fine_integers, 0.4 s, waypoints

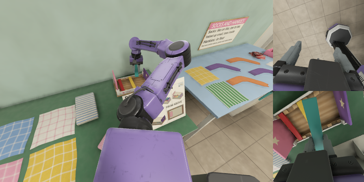R 104 -737 197, 0 1 -100, -99 -13 0, 27. L 271 471 351, 0 0 -100, 0 -100 0, 94. Base. Head -86 48. Camera 56 -79 688, 5 -67 -74, -100 -7 0
10361,-73686,19654,-23605,20662,146,2702,27063,47141,35134,31413,7,2,9400,0,0,0,-15007,8379

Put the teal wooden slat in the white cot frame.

9212,-76840,10200,-26292,17257,14,2211,27060,47126,35138,31420,6,1,9400,0,0,-1,-15002,8377
